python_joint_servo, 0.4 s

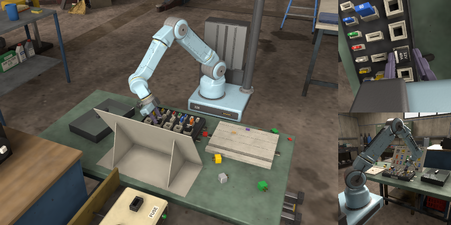R joints 29 39 7 97 10 73 -152, 549 -118 66, 1 55 -84, 100 0 1, 36. Torso joints 489. Base. Camera 1688 454 941, -76 -34 -56, -41 91 -1
arm.servo_j([0.513, 0.673, 0.122, 1.694, 0.166, 1.276, -2.654])
arm.gripper.move(0.036)
torso.move(0.489)
base.move(0.000, 0.000, 0.000)

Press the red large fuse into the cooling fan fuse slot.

arm.servo_j([0.442, 0.591, 0.089, 1.707, 0.090, 1.260, -2.565])
